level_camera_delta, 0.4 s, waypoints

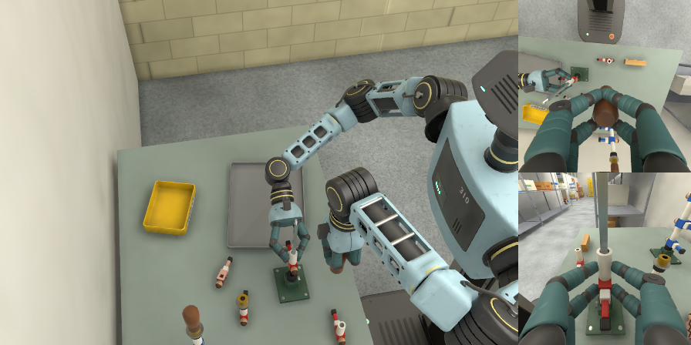R 71 1269 700, 15 34 -93, -99 1 -16, 13, tips 18 -14 131, 19 15 131, -19 15 131, -19 -14 131. L 147 1007 555, 0 100 0, 23 0 -97, 0, tips 21 3 127, 19 -8 130, -19 -5 128, -19 6 129. Base. Camera 1403, -1 80 60, 100 1 0

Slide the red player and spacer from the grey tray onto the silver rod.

R500547500501500500487t500509497i500486495m500488495r500512495 L500500500t497478485i500539467m500535469r500463468 B500500500
